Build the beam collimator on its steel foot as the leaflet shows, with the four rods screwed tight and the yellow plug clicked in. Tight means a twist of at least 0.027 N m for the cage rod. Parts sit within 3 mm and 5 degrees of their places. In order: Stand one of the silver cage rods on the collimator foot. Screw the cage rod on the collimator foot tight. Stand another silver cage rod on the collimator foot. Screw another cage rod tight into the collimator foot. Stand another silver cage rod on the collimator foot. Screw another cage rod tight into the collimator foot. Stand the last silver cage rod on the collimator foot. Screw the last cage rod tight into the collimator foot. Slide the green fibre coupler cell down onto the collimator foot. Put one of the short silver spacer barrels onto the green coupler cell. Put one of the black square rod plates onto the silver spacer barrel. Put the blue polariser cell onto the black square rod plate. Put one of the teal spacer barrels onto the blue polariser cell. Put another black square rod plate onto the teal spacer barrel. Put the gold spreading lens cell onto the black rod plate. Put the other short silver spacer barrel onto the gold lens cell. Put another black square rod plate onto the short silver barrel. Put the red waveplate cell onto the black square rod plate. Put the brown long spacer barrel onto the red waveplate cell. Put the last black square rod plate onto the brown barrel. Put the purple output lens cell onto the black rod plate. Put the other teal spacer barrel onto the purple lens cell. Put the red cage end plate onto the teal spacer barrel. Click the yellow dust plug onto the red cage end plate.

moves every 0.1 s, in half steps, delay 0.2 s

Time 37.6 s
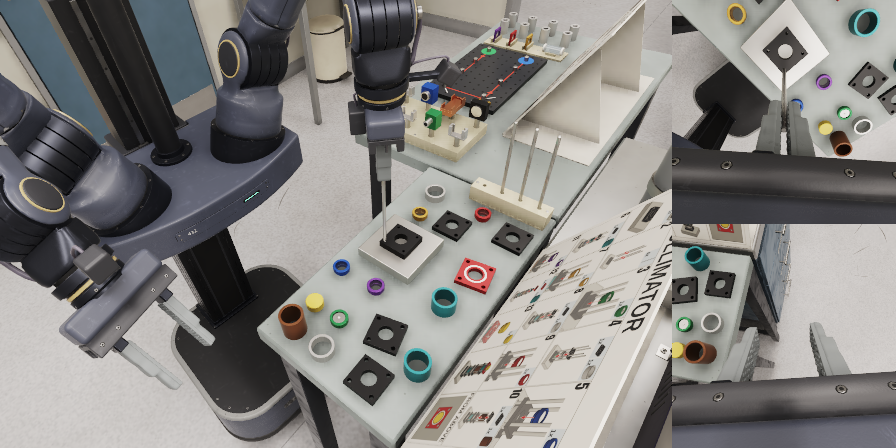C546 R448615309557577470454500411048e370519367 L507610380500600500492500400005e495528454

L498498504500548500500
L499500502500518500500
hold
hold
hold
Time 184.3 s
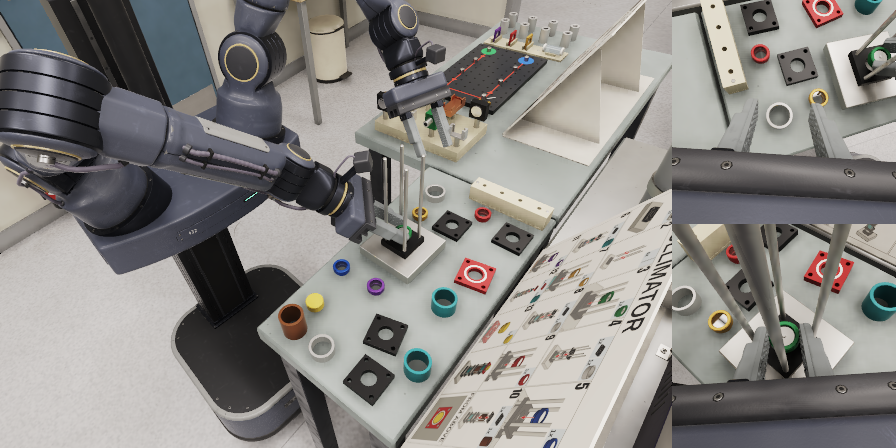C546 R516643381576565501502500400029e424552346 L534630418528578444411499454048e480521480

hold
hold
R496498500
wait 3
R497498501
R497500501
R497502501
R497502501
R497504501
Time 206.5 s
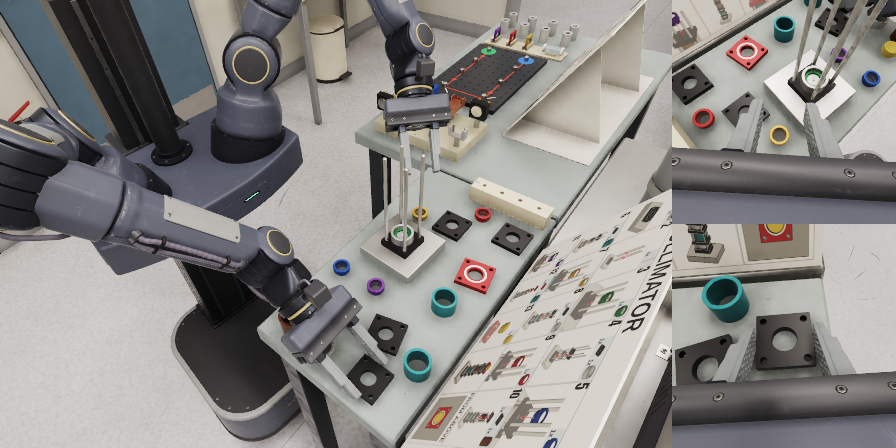C546 R497654320560562449435500424053e413560332 L526629401502565424400500497038e493529483

hold
R497480501
R498458504500496500500
R500442515500484500500
R501438524501474498500
R502444531501466498500
R503452534500462500500
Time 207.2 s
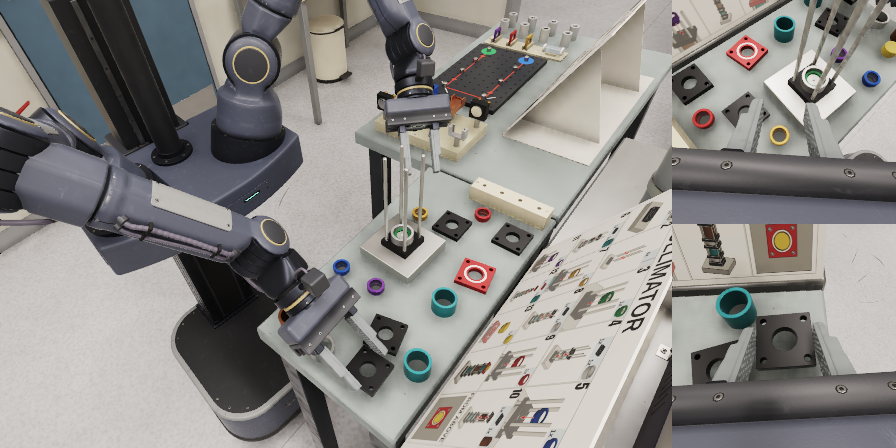C546 R498647322562562452439500421053e409554334 L526629401502565424400500497038e493529483

R502456536500460500500 L497498501
R500456535500462500500
R500456537500462500500
R501456539500460500500
R500456537500460500500
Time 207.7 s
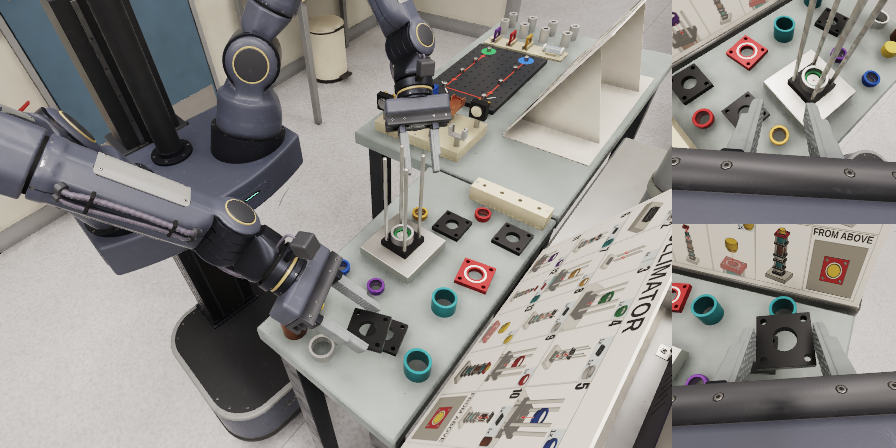C546 R499634330575562475469500405053e398545336 L526629402502565424400500497038e493529483

R500456537500462500500
R500456537501462498500
R497456538501460498500
R497456538500460500500
R497456538500460500500e491494501
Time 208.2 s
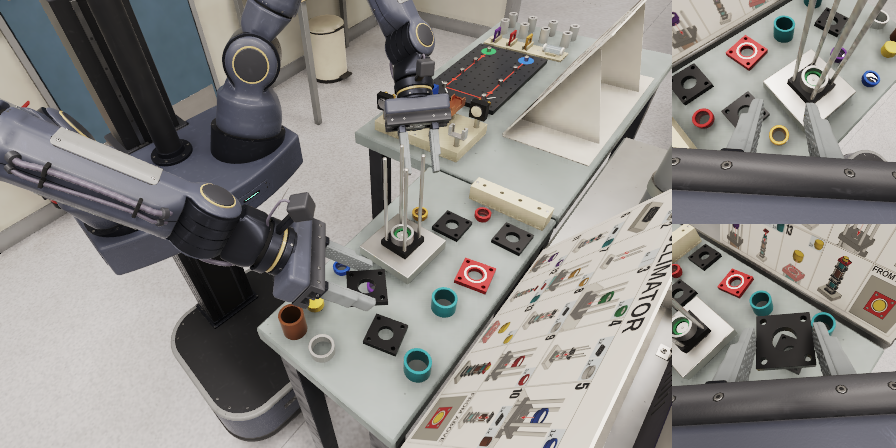C546 R499623341579562503504500400053e391539339 L526629402502565424400500497038e493529483

R499454543500460500500e496500498 L497498501
R502454546500462500500
R510452559500462500500
R515448567501460498500
R517452568501464498500
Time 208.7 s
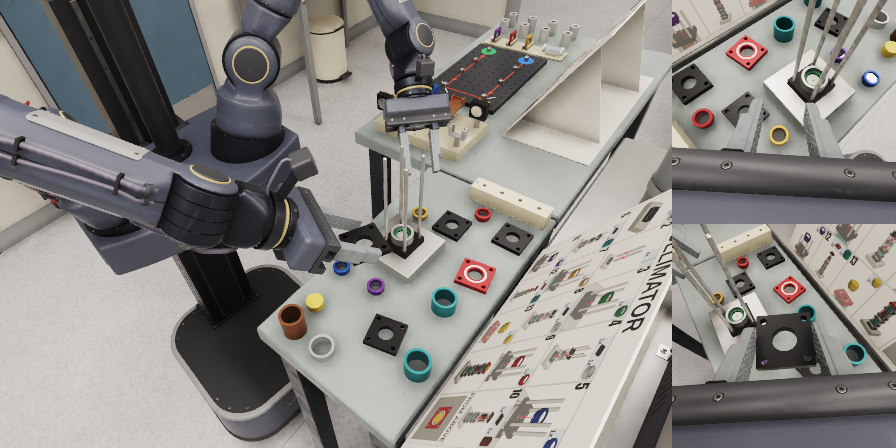C546 R500611351572562531540500408053e389537340 L526629401502565424400500497038e493529483

R515456563500468500500
R510464552500474500500
R509470541500480500500
R504480528500486500500
R501486518501492498500
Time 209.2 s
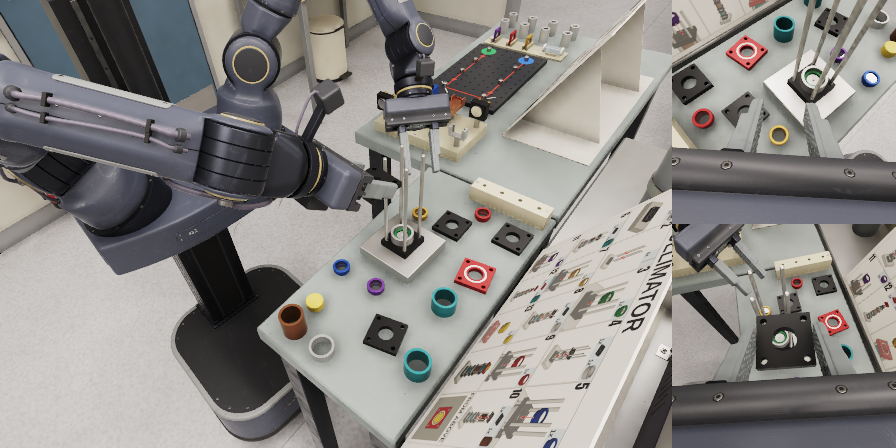C546 R504600366560562551565500424053e396537343 L526629402502565424400500497038e493529483

R499494508501496498500
hold
R498498499
hold
R499498502
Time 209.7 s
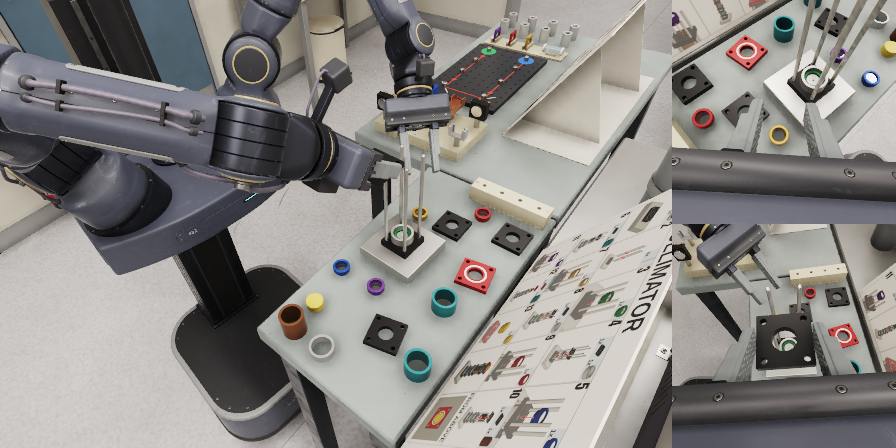C546 R505597372555562556572499430053e398537343 L526629402502565424400500497038e493529483

R510500513
R523502527
R533502536
R534502538
R529502534500500500500
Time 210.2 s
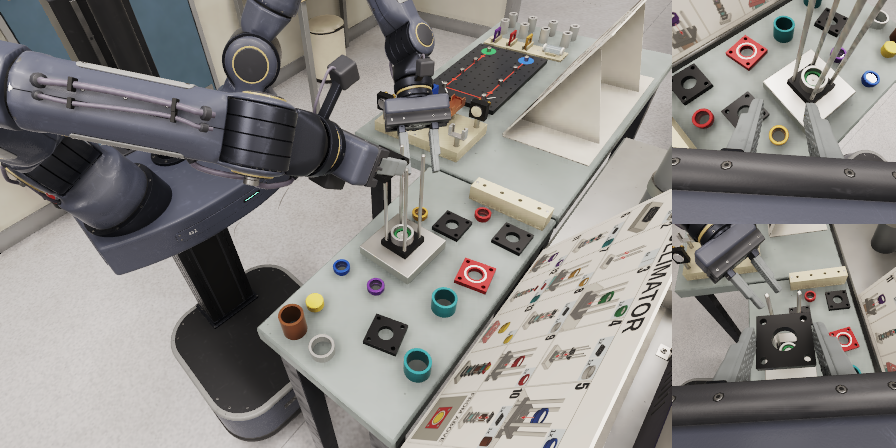C546 R508597374555562556572500430053e401537344 L526628402502565424400500497038e493529483

R522504525
R510506513
R502506505
R497504501
hold
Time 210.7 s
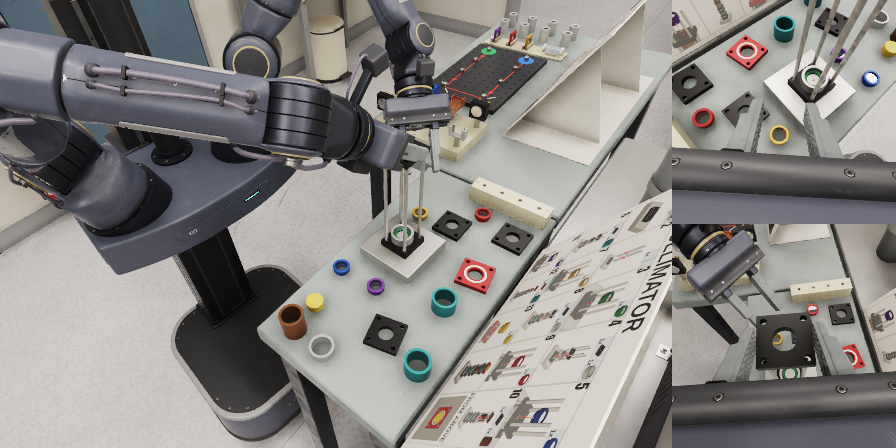C546 R516598381555562556572500430053e408539347 L526629402502565424400500497038e493529483

hold
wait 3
R497500501
R497504501
R497508501
R496508498
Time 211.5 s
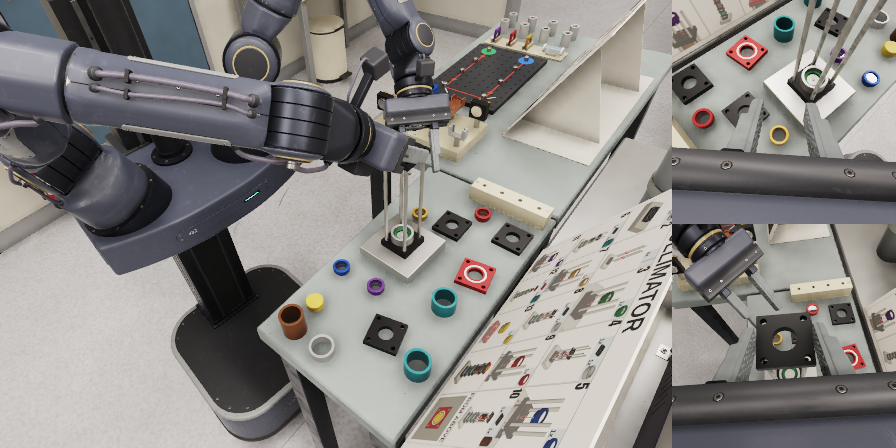C546 R516600382555562556572500430053e409539346 L526629402502565424400500497038e493529483

R496506498
R498506499
R498506499
hold
hold
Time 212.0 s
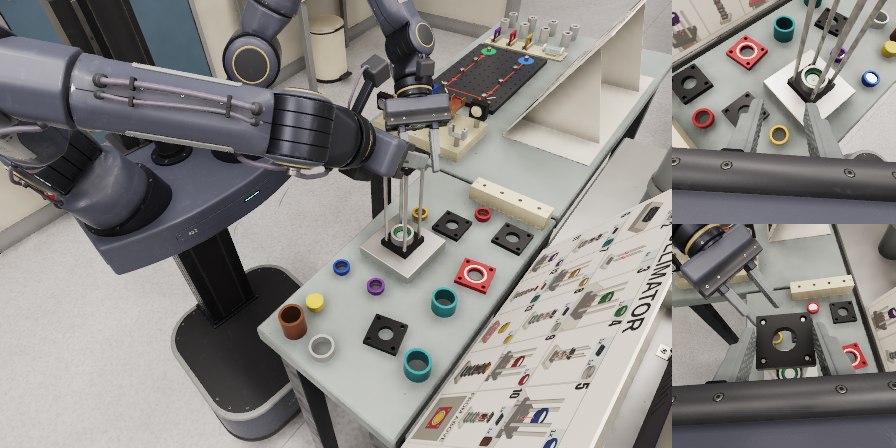C546 R516602382555562557572500430053e409540346 L526629402502565424400500497038e493529483

hold
R496510498
R496524498
R498540499
R498548499
R496554498
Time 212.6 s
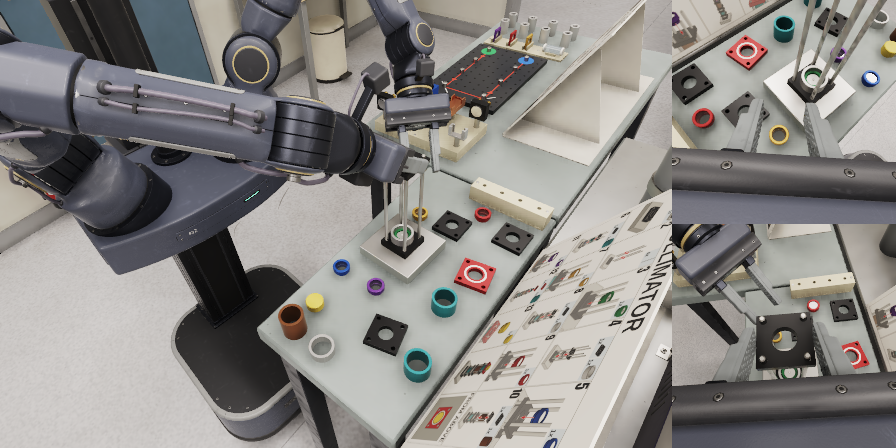C546 R516605382555562556572500430053e410541345 L526629402502565424400500497038e493529483

R496554498
R498554499e516534478
R498554499
R498554499
R498554499
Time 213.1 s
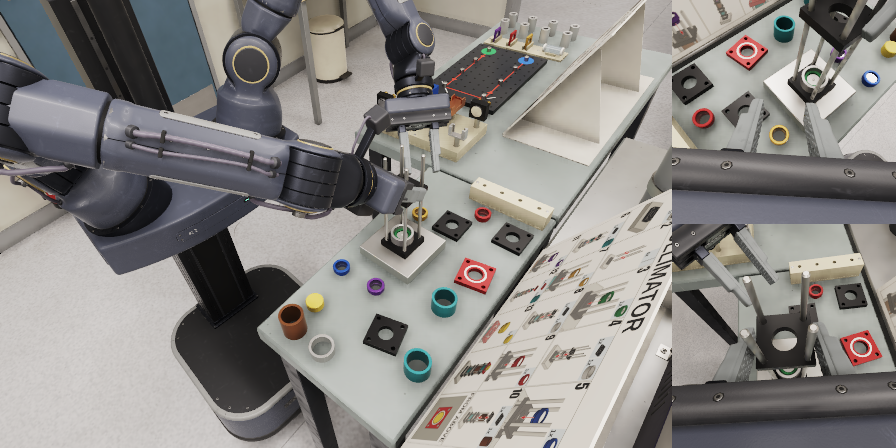C546 R516619382555562557572500430053e414548341 L526629402502565424400500497038e493529483

R498552499
R498548499
R496540498
R498536499
R498528499
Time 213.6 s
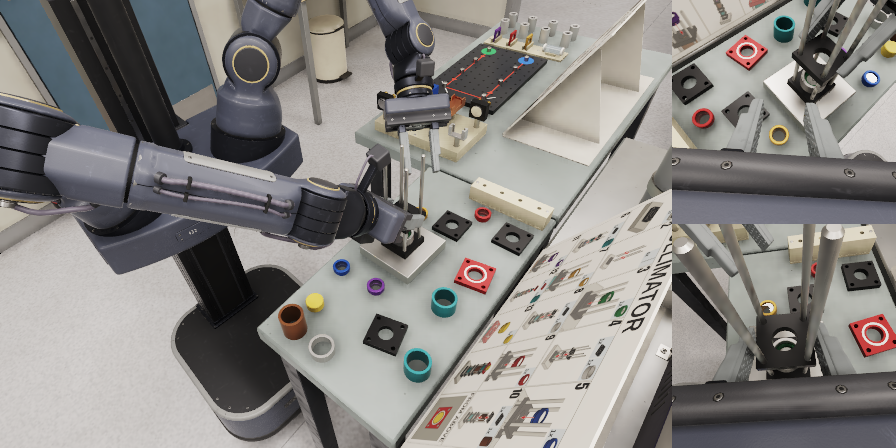C546 R516634382555562557572500430053e417557336 L526629402502565424400500497038e493529483

R498520499
R498512499
R498508499
hold
hold
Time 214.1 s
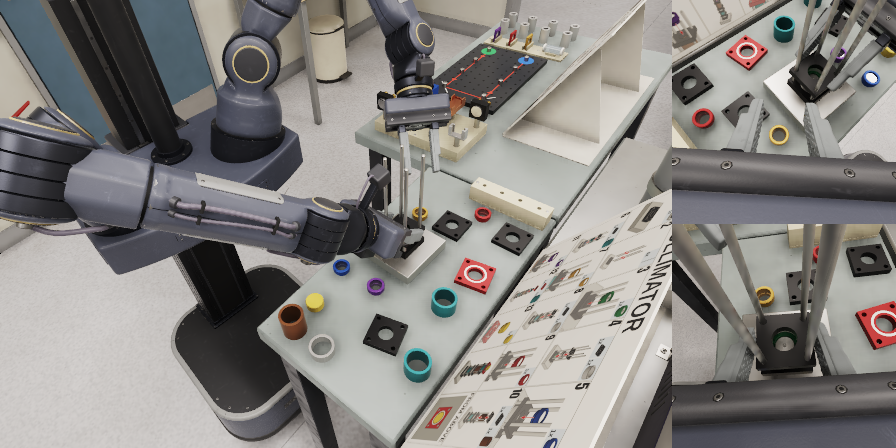C546 R516641382555562556572500430053e419562335 L526629402502565424400500497038e493529483

R498500499500500500514
R498500499500500500509
hold
hold
hold
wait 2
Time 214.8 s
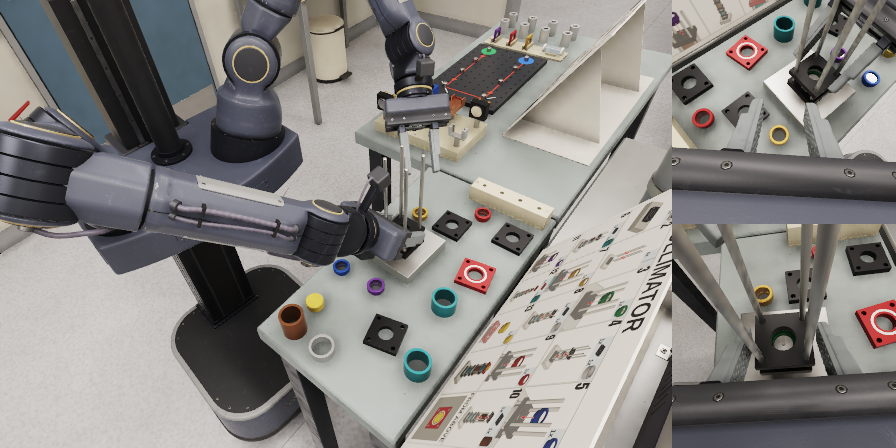C546 R516642381555562556572500430062e419563334 L526629402502565424400500497038e493529483

hold
hold
R489496491
R480494481
R469492470
R461488464
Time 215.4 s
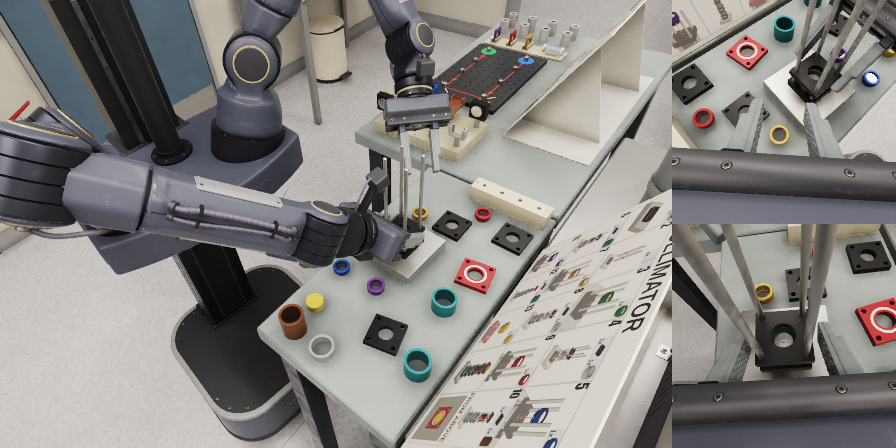C546 R515641380555562557572500430062e419562334 L526629402502565424400500497038e493529483

R451484457500504500500
R450482459500512500500
R458490476500522500500
R467500495499530502476
R471506503499534502500
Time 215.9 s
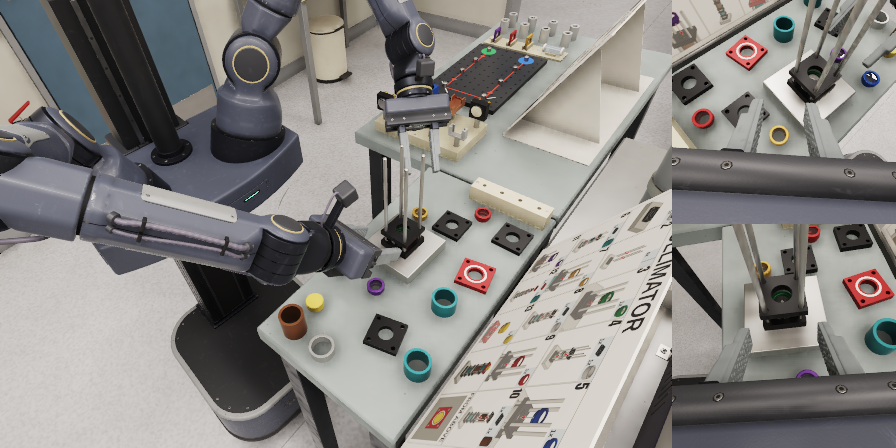C546 R504638370559562553567500426062e407558330 L526629402502565424400500497038e493529483

R472508504497536501500
R471508503497536501500
R471506503499536502500
R471506503500534500500
R472506504500534500500e494502498
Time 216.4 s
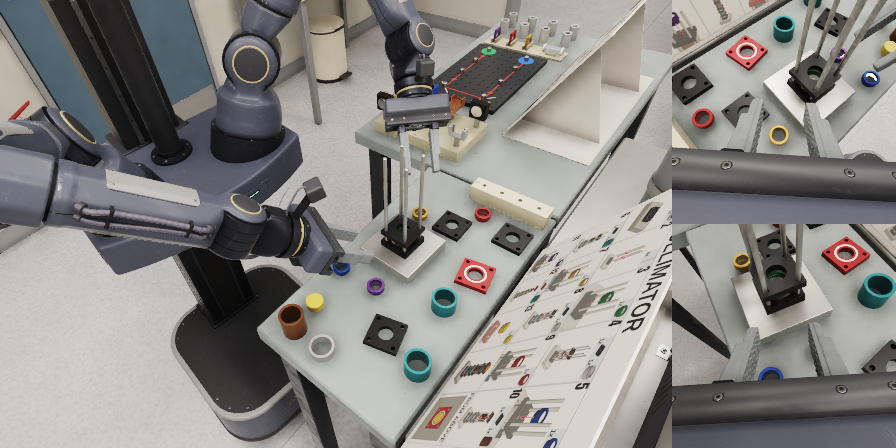C546 R496640371571563531540500408039e399554329 L526629402502565424400500497038e493529483

R472506504499532502500e504500502
R475504502499530502500e507498503
R478504501499524502500
R484504502500518500500
R488502502500512500500
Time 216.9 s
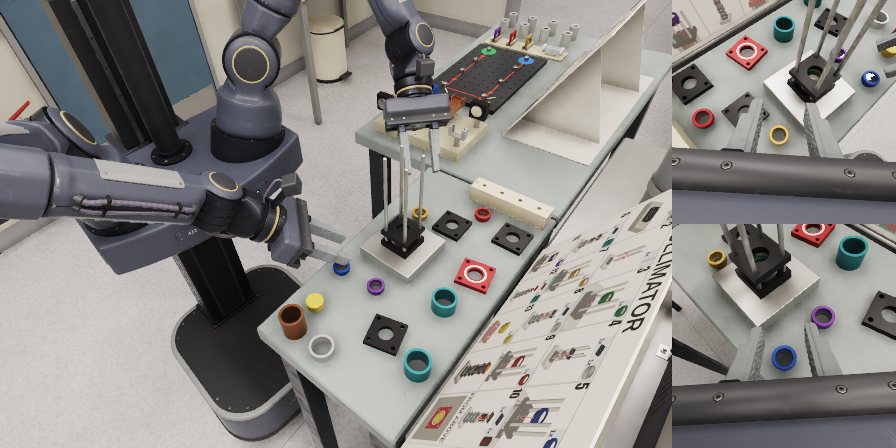C546 R490642372576564509512500401038e398554328 L526628402502565424400500497038e493529483

R491500501500508500500
hold
R497500501
hold
hold
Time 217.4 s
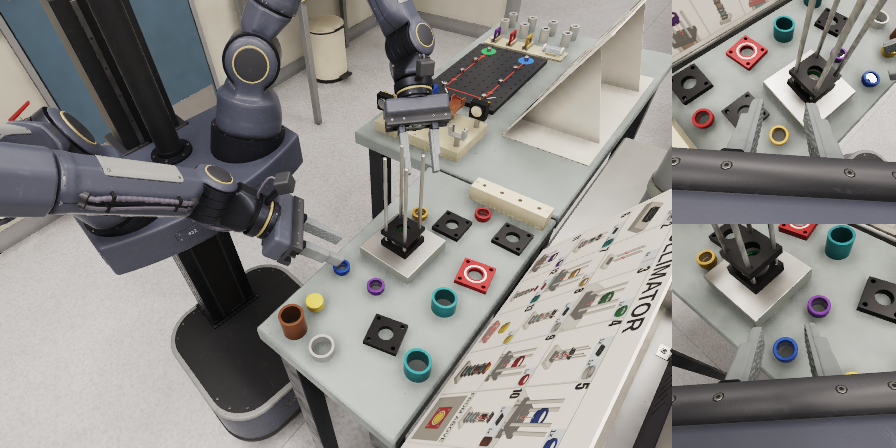C546 R488642372577564502503500400038e399555328 L526629402502565424400500497038e493529483

R497512501
R497528501
R497536501
R499534502
R497532501
R497524501
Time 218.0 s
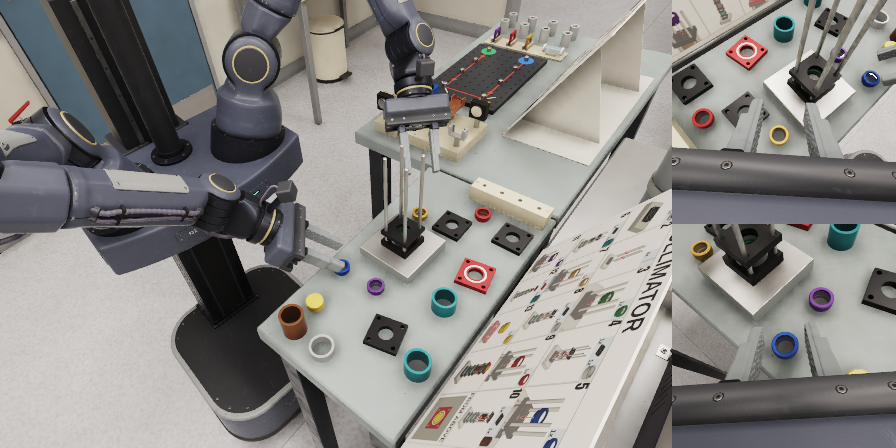C546 R488646372577564503504500400038e401560326 L526629402502565424400500497038e493529483

R497516501
R498508499
R498502499
hold
hold
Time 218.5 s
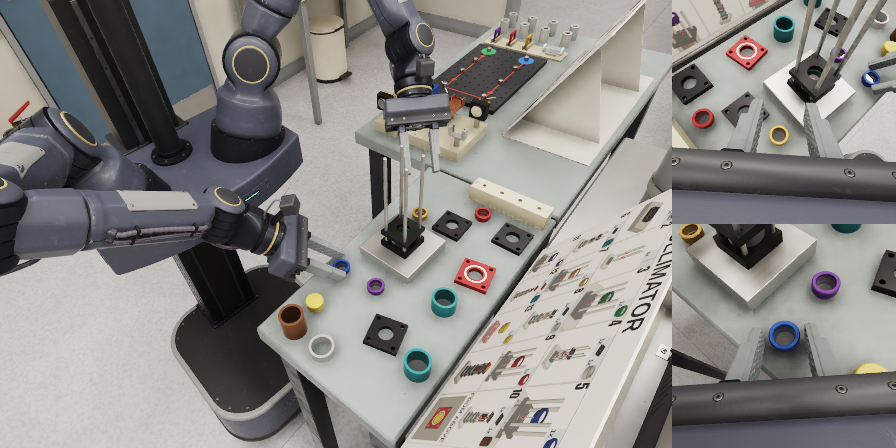C546 R488653372577564502503500400038e403567323 L526629402502565424400500497038e493529483

hold
R497500501500500500462
hold
hold
hold
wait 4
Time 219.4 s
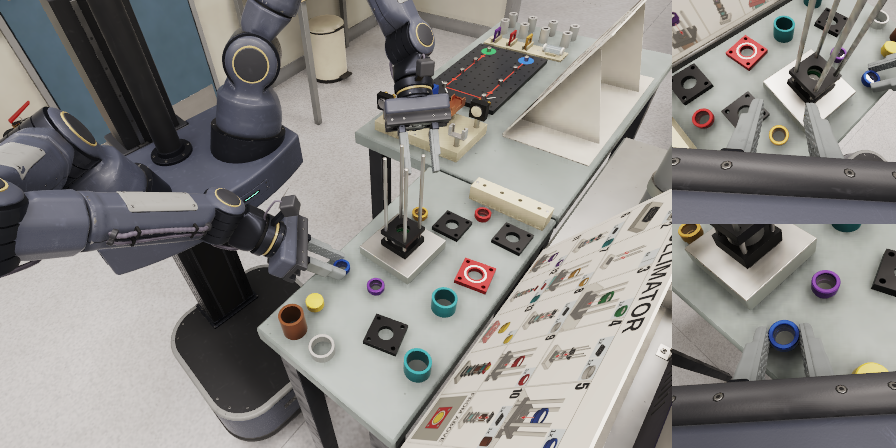C546 R488654372577564502504500400029e403568323 L526629402502565424400500497038e493529483

R497480501
R499458502
R498436506
R497420507
R497406512
R498400514500502500500
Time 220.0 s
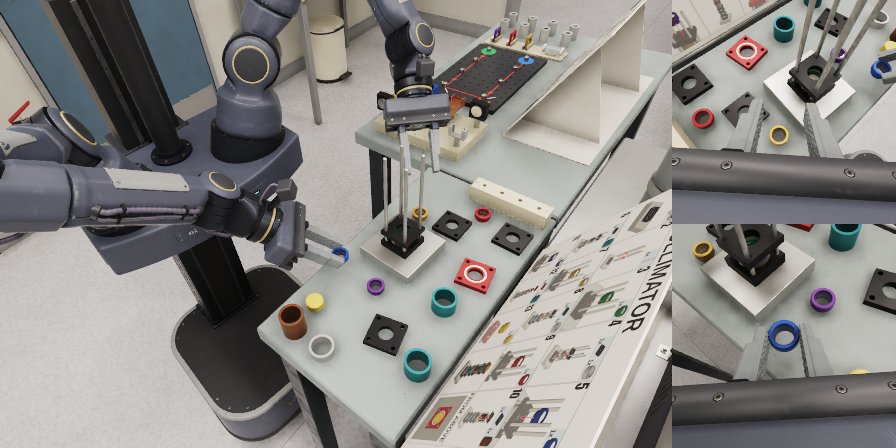C546 R488644372577564502503500400029e401559326 L526629402502565424400500497038e493529483

R497400516
R497400516500502500500
R506406516
R515408515500502500500
R531422515
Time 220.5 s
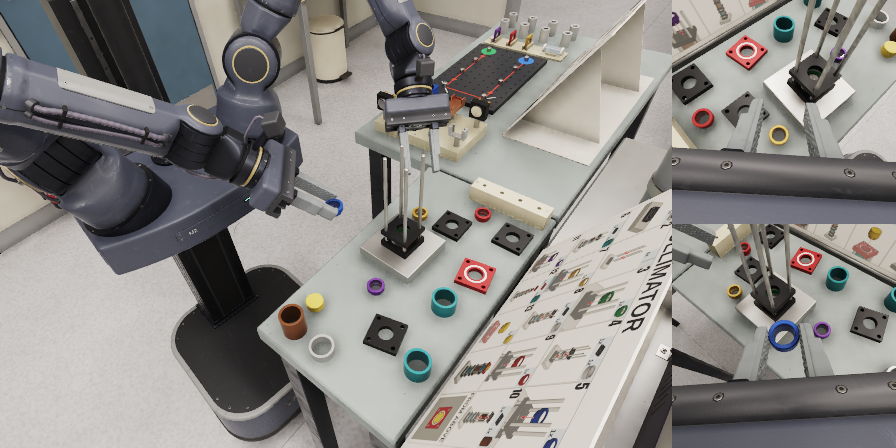C546 R488618376577564501502500400029e390533345 L526629402502565424400500497038e493529483

R544428514
R543446512
R533460510
R521470507
R511480505
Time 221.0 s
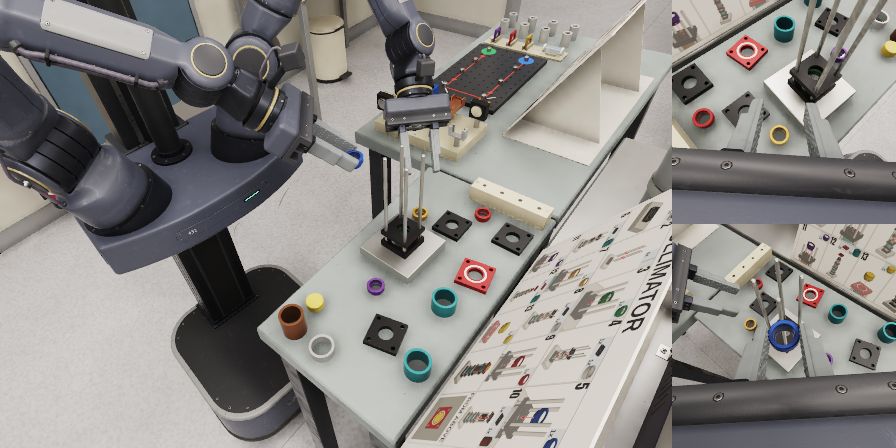C546 R498600380576564501501500400029e387522362 L526629402502565424400500497038e493529483

R506490502
R499496502501500498500
hold
hold
R517500501
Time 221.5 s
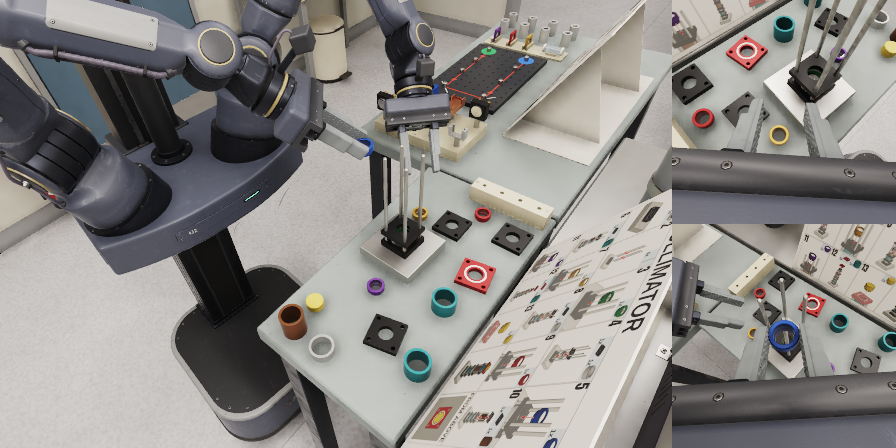C546 R501596381577564501501500400029e388523360 L526629402502565424400500497038e493529483

R537502500
R549504501
R549504501
R542502503
R532504502
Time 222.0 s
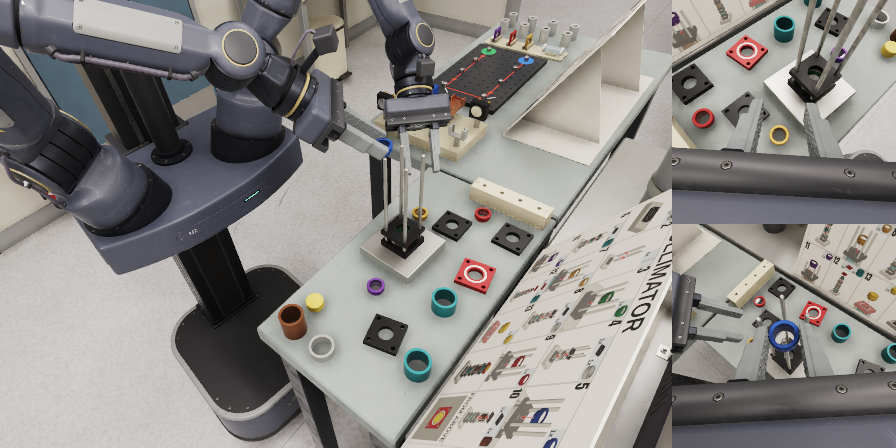C546 R509597381577564501501500400029e395525359 L526629402502565424400500497038e493529483

R517506501
R504506500
R498504499
hold
hold
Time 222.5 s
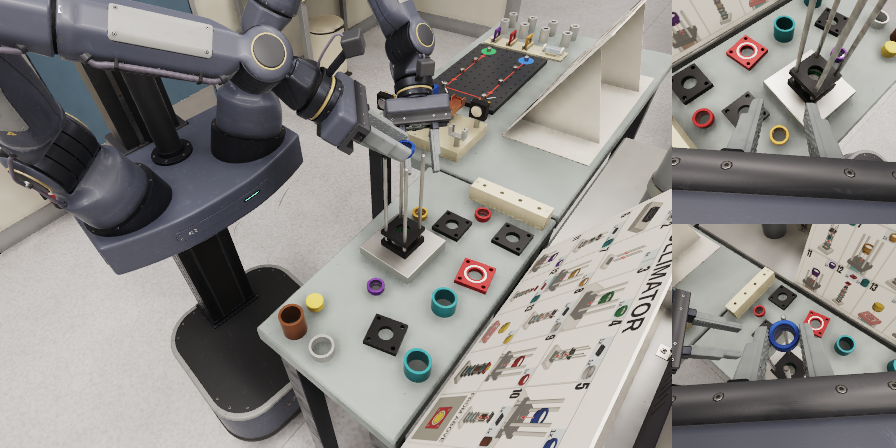C546 R515599381577564501501500400029e402528358 L526629402502565424400500497038e493529483

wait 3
R497502501
R497506501
R497508501
R498508499
R496510498
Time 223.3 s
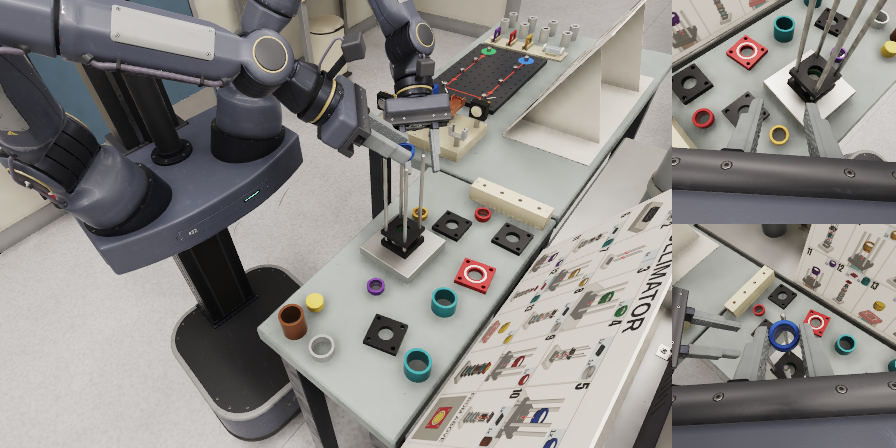C546 R516600381577564501501500400029e403528359 L526629402502565424400500497038e493529483

R496510500
R496510500
R497510501
R498506499
hold
